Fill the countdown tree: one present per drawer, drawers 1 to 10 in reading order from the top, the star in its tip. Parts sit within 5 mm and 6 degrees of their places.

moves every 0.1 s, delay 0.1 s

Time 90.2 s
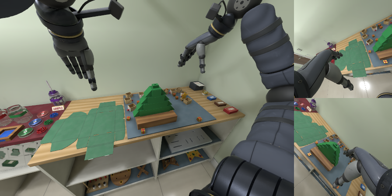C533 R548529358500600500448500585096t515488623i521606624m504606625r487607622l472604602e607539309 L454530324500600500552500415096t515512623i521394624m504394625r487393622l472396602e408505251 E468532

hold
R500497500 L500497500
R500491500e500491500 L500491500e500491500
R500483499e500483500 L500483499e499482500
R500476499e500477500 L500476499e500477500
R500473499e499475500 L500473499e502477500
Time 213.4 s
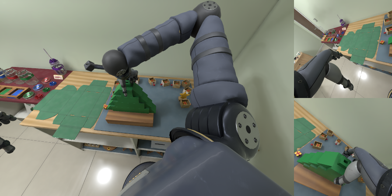C550 R474587341500600500510500600084t515498624i523596625m506596625r490540567l478539560e544520346 L397571277500600500566500425096t515512623i521394624m504394625r487393622l472396602e372532188 E458550

hold
hold
Rt500504500i500496500m500496500
Rt500512500i500488500m500488500
Ri500488500m500488500
Rt500511500i500488500m500488500
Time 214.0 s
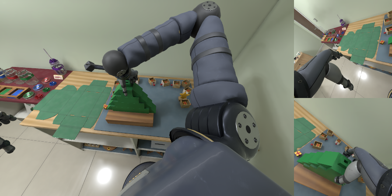C550 R474587341500600500510500600065t515507625i523586625m506586625r490540567l478539560e544520346 L397571277500600500566500425096t515512623i521394624m504394625r487393622l472396602e372532188 E458550

Rt500510500m500488500
Rt500505500i500501500m500488500
Ri500497500m500499499r500500499
Rt501517498i500491499m500496498r500500497l501500498
Rt502528495i499484498m500490496
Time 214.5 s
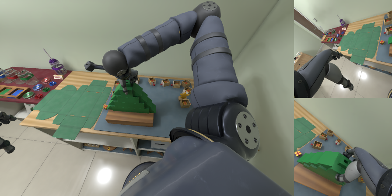C550 R474587341500600500510500600056t515511625i524585625m506580625r490540565l479539559e544520346 L397571277500600500566500425096t515512623i521394624m504394625r487393622l472396602e372531188 E458550

Rt502529494i499483498m500487496r500500497l501500497
R500498499t502530494i499480498m499484496r500500497
R500497497m499485497r500500497l501500497
R500496494503500500500r500500497
R499494490504500499500t502530493m500488497r500500497l500500498
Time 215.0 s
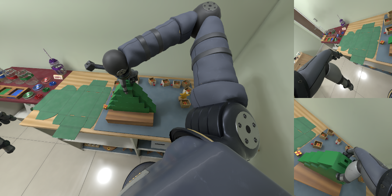C550 R474587341500600499510501599051t515513624i524583625m506576625r490540561l479539555e544520346 L397571276500600500566500425096t515512623i521394624m504394625r487393622l472396602e372531187 E458550

R499492487505500499500i498482498l500500498
R499491485505500500500r500501497l500500498e488487495
R498490484505500500500
R498489483506499499500l500501498
R498489483506499500500
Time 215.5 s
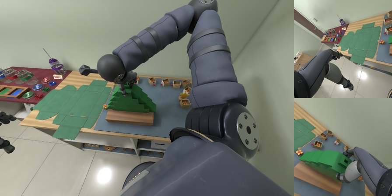C550 R474585334501600506510494599050t515513624i524582625m506575624r490541557l479540552e537515344 L397570276500600500566500425096t515512623i521394624m504394625r487393622l472396602e372531187 E458550

R498488483505500500500m500491498r499501499e484482490
R498487483505500500500e485476486
R499481485504500500500i499484498m500489497r500501499l500501499e489480486
R499478488503500500500e495486490
R500477492e500485490
